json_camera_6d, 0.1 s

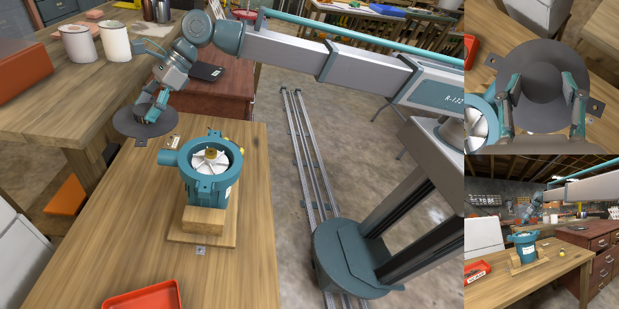R -217 -113 568, -61 76 23, -56 -62 56, 59. Base. Camera 607, 11 -72 -69
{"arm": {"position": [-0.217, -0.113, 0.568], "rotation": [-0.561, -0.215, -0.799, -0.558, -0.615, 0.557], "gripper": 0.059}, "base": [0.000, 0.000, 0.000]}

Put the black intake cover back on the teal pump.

{"arm": {"position": [-0.155, -0.098, 0.539], "rotation": [-0.591, -0.250, -0.767, -0.495, -0.638, 0.590], "gripper": 0.050}, "base": [0.000, 0.000, 0.000]}
